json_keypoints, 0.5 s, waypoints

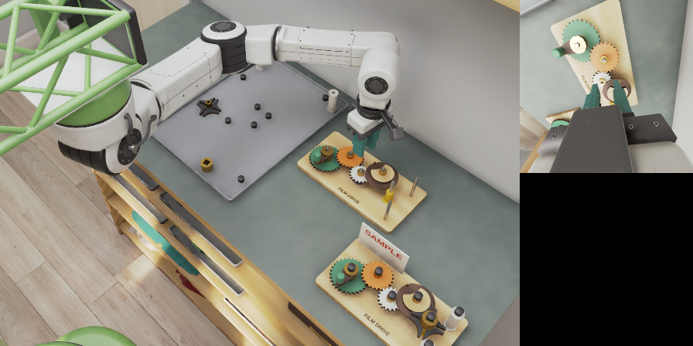R 820 -222 936, 0 0 -100, 99 -14 0, 26. Base. Camera 87 -632 1916, 42 43 -80, 70 -71 -2
{"arm": {"points": [819.9, -221.9, 1056.0, 797.6, -219.0, 935.9, 843.1, -225.4, 936.1]}, "base": [0.0, 0.0, 0.000]}

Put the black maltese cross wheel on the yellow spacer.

{"arm": {"points": [775.7, -28.7, 1035.8, 757.3, -13.8, 915.9, 793.3, -42.6, 915.7]}, "base": [0.1, 0.0, -0.001]}
